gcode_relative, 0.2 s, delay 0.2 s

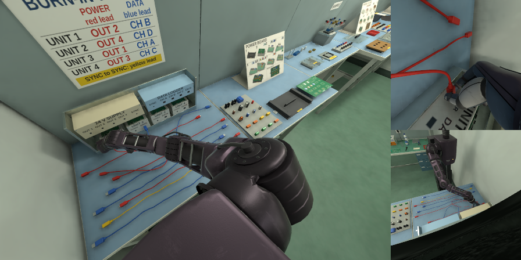R 642 15 922, 70 -31 -65, 18 95 -25, 1, tips 18 31 104, 13 49 105, 6 38 53, -8 36 47, -18 35 43. Base. Head -45 55. Camera 98 -50 1525, 41 -41 -82, -71 -71 0

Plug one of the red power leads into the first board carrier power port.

G91 G1 X-5.1 Y3.7 Z-0.7 A0.0 B0.0 C0.0 S0.0
M100 (thumb) -1.1 -0.4 -0.2
